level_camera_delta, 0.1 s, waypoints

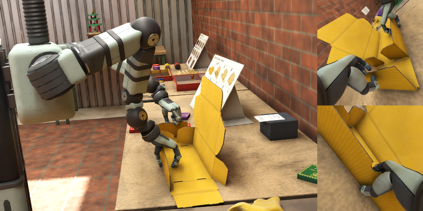R -7 522 1235, -2 100 0, 98 2 20, 30, tips 12 16 104, 16 62 105, 3 56 105, -10 52 102. L 25 470 1487, 15 98 -15, -65 21 73, 8, tips 14 -24 91, 15 -55 92, 5 -36 63, -8 -34 55. Base. Camera 537, -2 25 97, 100 7 0

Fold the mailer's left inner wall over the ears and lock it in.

R495511501498499505496t500501500i502495500m500500500r500499500 L497503540500500501499t501500499i499500500m500500499r500500500 B500500500
